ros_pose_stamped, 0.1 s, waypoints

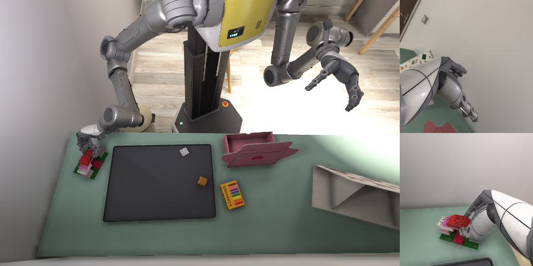R 189 -723 88, 35 -42 -84, -76 -66 1, 16, tips 15 27 134, 17 69 135, 7 48 68, -11 46 60. L 525 16 440, 47 -86 -20, -88 -46 -10, 104, tips 9 10 133, 25 -112 135, 6 -113 135, -11 -113 131. Base. Camera 677 -520 943, -38 25 -89, 47 88 5
right_pose: {position: {x: 0.1886, y: -0.7234, z: 0.0882}, orientation: {x: 0.873, y: -0.396, z: 0.257, w: 0.123}}
right_gripper: {position: 0.0156}
right_thumb: {thumb_x: 0.0147, thumb_y: 0.0271, thumb_z: 0.1339}
right_index: {index_x: 0.0170, index_y: 0.0693, index_z: 0.1354}
right_middle: {middle_x: 0.0073, middle_y: 0.0483, middle_z: 0.0679}
right_ring: {ring_x: -0.0110, ring_y: 0.0463, ring_z: 0.0601}
left_pose: {position: {x: 0.5248, y: 0.0163, z: 0.4398}, orientation: {x: 0.645, y: -0.428, z: 0.559, w: 0.297}}
left_gripper: {position: 0.1037}
left_thumb: {thumb_x: 0.0088, thumb_y: 0.0099, thumb_z: 0.1331}
left_index: {index_x: 0.0249, index_y: -0.1125, index_z: 0.1348}
left_middle: {middle_x: 0.0065, middle_y: -0.1125, middle_z: 0.1353}
left_ring: {ring_x: -0.0114, ring_y: -0.1133, ring_z: 0.1313}
base: {forward: 0.0000, left: 0.0000, turn_left: 0.000}

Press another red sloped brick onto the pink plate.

right_pose: {position: {x: 0.1888, y: -0.7242, z: 0.0884}, orientation: {x: 0.873, y: -0.398, z: 0.256, w: 0.119}}
right_gripper: {position: 0.0167}
right_thumb: {thumb_x: 0.0145, thumb_y: 0.0258, thumb_z: 0.1332}
right_index: {index_x: 0.0168, index_y: 0.0699, index_z: 0.1353}
right_middle: {middle_x: 0.0073, middle_y: 0.0482, middle_z: 0.0681}
right_ring: {ring_x: -0.0110, ring_y: 0.0461, ring_z: 0.0604}
left_pose: {position: {x: 0.5246, y: 0.0151, z: 0.4405}, orientation: {x: 0.645, y: -0.428, z: 0.559, w: 0.296}}
base: {forward: 0.0000, left: -0.0006, turn_left: 0.001}
